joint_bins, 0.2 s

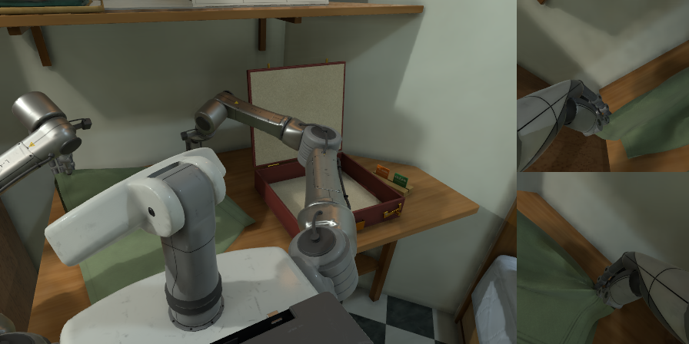R joints 82 55 -63 74 -107 68 -149, 767 -199 93, -1 -1 -100, 99 13 -1, 0, tips 19 53 131, 27 61 135, 6 60 134, -11 56 132. L joints 77 50 -46 106 58 -102 68, 706 176 189, -1 0 -100, -99 -13 1, 0, tips 19 -53 131, 28 -62 136, 7 -60 134, -11 -55 131. Torso joints 505. Base. Camera -212 51 659, 76 -38 -52, -44 -90 1

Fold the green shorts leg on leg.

128 128 128 128 128 128 128 0 128 128 128 128 128 128 128 128 128 128 128 128 128 128 128 128 128 128 128 0 128 128 128 128 128 128 128 128 128 128 128 128 128 128 128 128
